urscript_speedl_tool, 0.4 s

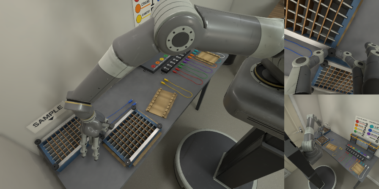R -253 686 319, 0 100 0, -34 0 -94, 21, tips 0 -22 175, 30 101 174, 0 22 177, -30 108 170. Base. Camera 1556, -6 77 64, 100 7 0

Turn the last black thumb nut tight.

speedl(in_tool([-0.004, -0.001, 0.002, -0.01, 0.00, 1.97]), a=5)
rq_move(244)
set_thumb([0.000, -0.004, 0.000])
set_index([0.000, -0.004, 0.002])
set_middle([0.000, 0.003, 0.001])
set_ring([0.000, -0.007, 0.003])
set_base([0.000, 0.000, 0.000])
